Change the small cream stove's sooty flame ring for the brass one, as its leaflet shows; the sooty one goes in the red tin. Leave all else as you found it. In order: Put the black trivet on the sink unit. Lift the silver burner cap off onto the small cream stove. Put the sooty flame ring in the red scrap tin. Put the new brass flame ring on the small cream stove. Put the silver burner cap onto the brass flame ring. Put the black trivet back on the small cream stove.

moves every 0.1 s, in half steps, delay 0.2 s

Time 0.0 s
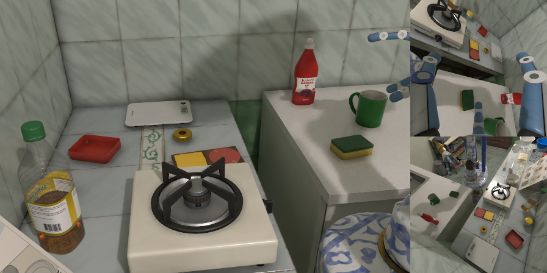C530 R599571436416548525516480596142t500418647i571541647m429541647e613519352

hold
R489500498500500497500t500506500i495497500m505497500
R470502495498502493500t500512500i490494500m510494500
R446508489497502489500i490494500m510494500
R424518483495502482500t500509499i491495499m509495499e512528436
R408522480495504479500t500506500i491495500m509495500e527536430
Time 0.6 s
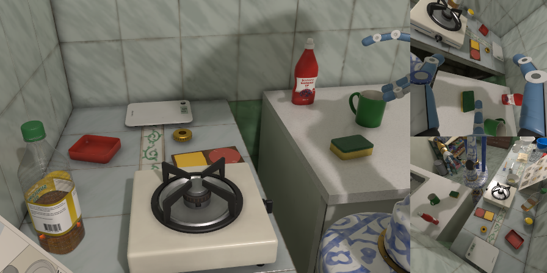C530 R593571435418552524516480597127t500429647i562536647m438536647e612521347

R402522477496504478500t500505500i490495500m510495500e517530445
R400524478494504476500t500506500i490494500m510494500
R399526475494504476500t500507500i490494500m510494500
R401528470493504478500t500508500i490494500m510494500
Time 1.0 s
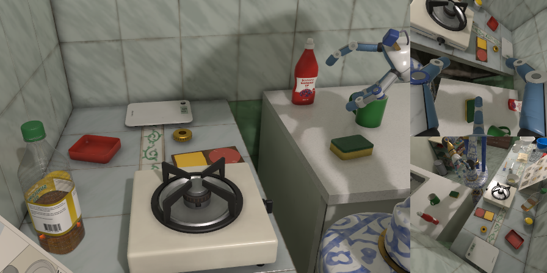C530 R572577431429566523515482597106t500436647i551530647m449530647e615527335

R405528466493504478500t500508500i490494500m510494500e495506493
R406526464495504479500t500508500i490494500m510494500e507498504
R406526459495504479500t500508500i490494500m510494500e510490519
R405526456493502478500t500509500i489494500m511494500e505482534
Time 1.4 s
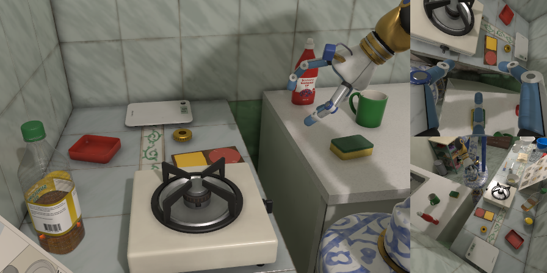C530 R551583425443579522516484597081t500445647i540523647m460523647e613528334

R408526453495502479500t500509500i489494500m511494500e500476548
R409524449495502479500t500512500i489494500m511494500e485472550
R410524444495502479500t500512500i489494500m511494500e468472554
R412526443493504478500t500512500i495497500m505497500e455476556
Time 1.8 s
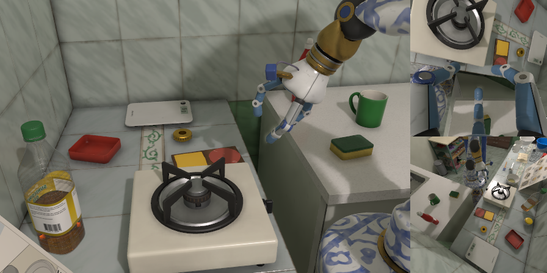C530 R531589415458589519516486598055t500457647i527516647m473516647e612523343

R416526441492504479500t500512500i496497500m504497500
R427524446493502483500t500512500
R442518457495500488500t500504498i492495497m508495497
R453514463497500489500t500513494i481489490m519489490e458490559
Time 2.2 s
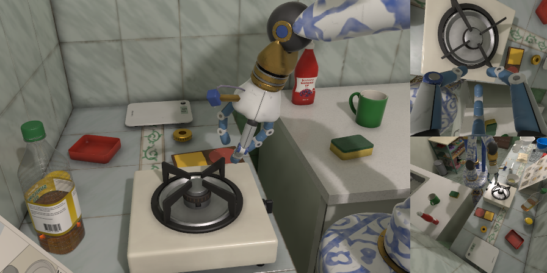C530 R514595403474595516516488598035t500472647i521512647m479512647e601518356

R456512469495502490500t500501500i499500500m501500500e452498533
R462512474495502493500t500508498i494497497m506497497e449510492
R469514478497500495500t500496503i510506505m490506505e453514474
R482510487498500496500t500498502i507504503m493504503e472510483
